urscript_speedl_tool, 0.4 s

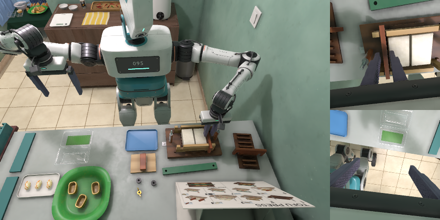R -422 601 533, 0 100 0, -100 0 -9, 128. L 234 815 461, 0 100 -1, -99 0 -11, 24. Base. Camera 1712, 2 80 59, 100 -2 0

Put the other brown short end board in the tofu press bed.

speedl(in_tool([0.000, 0.000, 0.000, 0.00, 0.00, 0.00]), a=5) # right
rq_move(0) # right
speedl(in_tool([0.013, -0.028, -0.137, 0.01, 0.01, -0.62]), a=5) # left
rq_move(201) # left
set_base([0.000, 0.000, 0.000])
